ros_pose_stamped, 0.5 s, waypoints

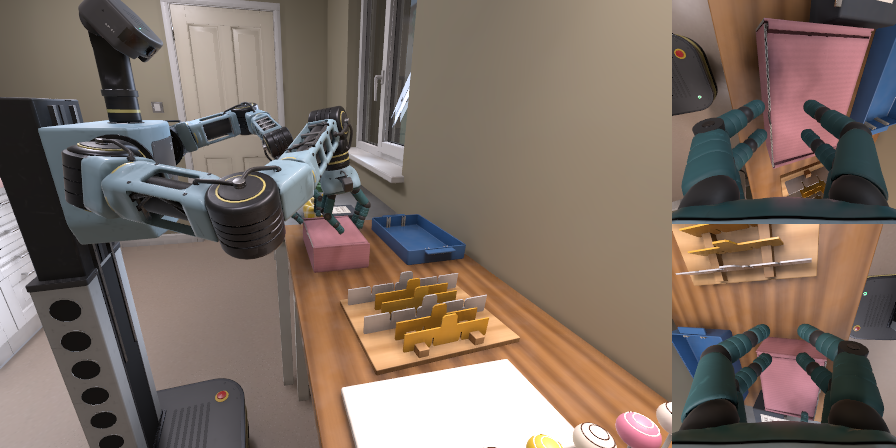R 510 -179 171, 21 -1 -98, -98 6 -21, 28, tips 19 -22 131, 19 22 131, -19 22 131, -19 -22 131. L 461 42 123, 33 -2 -94, 94 -6 33, 39, tips 19 28 131, 19 -28 131, -19 -28 131, -19 28 131. Base. Camera 290 -813 420, 27 90 -35, 96 -28 1
right_pose: {position: {x: 0.5104, y: -0.1789, z: 0.1710}, orientation: {x: -0.680, y: 0.726, z: -0.076, w: 0.071}}
right_gripper: {position: 0.0277}
right_thumb: {thumb_x: 0.0187, thumb_y: -0.0220, thumb_z: 0.1307}
right_index: {index_x: 0.0186, index_y: 0.0218, index_z: 0.1311}
right_middle: {middle_x: -0.0186, middle_y: 0.0221, middle_z: 0.1313}
right_ring: {ring_x: -0.0186, ring_y: -0.0222, ring_z: 0.1307}
left_pose: {position: {x: 0.4612, y: 0.0420, z: 0.1233}, orientation: {x: 0.720, y: 0.673, z: 0.115, w: 0.124}}
left_gripper: {position: 0.0394}
left_thumb: {thumb_x: 0.0190, thumb_y: 0.0279, thumb_z: 0.1315}
left_index: {index_x: 0.0186, index_y: -0.0278, index_z: 0.1310}
left_middle: {middle_x: -0.0186, middle_y: -0.0275, middle_z: 0.1307}
left_ring: {ring_x: -0.0186, ring_y: 0.0282, ring_z: 0.1310}
base: {forward: 0.0000, left: 0.0000, turn_left: 0.000}

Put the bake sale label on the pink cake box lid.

right_pose: {position: {x: 0.5103, y: -0.1777, z: 0.1712}, orientation: {x: -0.679, y: 0.726, z: -0.077, w: 0.070}}
right_gripper: {position: 0.0279}
right_index: {index_x: 0.0186, index_y: 0.0214, index_z: 0.1316}
right_middle: {middle_x: -0.0186, middle_y: 0.0223, middle_z: 0.1314}
right_ring: {ring_x: -0.0186, ring_y: -0.0230, ring_z: 0.1308}
left_pose: {position: {x: 0.4807, y: 0.1902, z: 0.1053}, orientation: {x: 0.686, y: 0.640, z: 0.234, w: 0.254}}
left_thumb: {thumb_x: 0.0194, thumb_y: 0.0280, thumb_z: 0.1319}
left_index: {index_x: 0.0186, index_y: -0.0285, index_z: 0.1310}
left_middle: {middle_x: -0.0186, middle_y: -0.0279, middle_z: 0.1307}
left_ring: {ring_x: -0.0186, ring_y: 0.0275, ring_z: 0.1315}
